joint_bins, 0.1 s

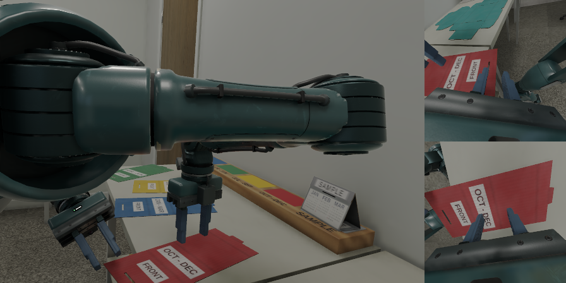R joints 93 43 -105 121 -95 78 1, 367 -140 55, 0 0 -100, 98 -21 0, 50. L joints 49 41 -97 135 -144 29 -19, 211 -61 36, -2 -87 -49, -87 26 -41, 30. Torso joints 346. Base. Camera -84 -506 340, 80 59 -15, 60 -80 7

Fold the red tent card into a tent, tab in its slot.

125 127 124 125 123 123 127 115 111 128 144 124 138 131 109 69 127 128 128 128
